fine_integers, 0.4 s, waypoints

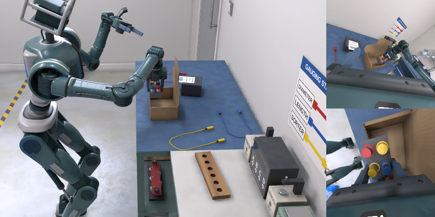R 515 -7 127, 0 14 -99, 100 -3 0, 57. L 426 287 325, 71 -68 -19, -56 -71 42, 110. Base. Camera 369 -1657 1003, 10 85 -51, 99 -10 2
51488,-658,12706,-21764,-21210,-1473,5748,42592,28725,32481,19592,-3132,13537,11000,0,0,0

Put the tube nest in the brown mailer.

51759,260,12748,-21676,-21285,-1586,4756,42567,28715,32499,19587,-3139,13542,11000,2,-15,0
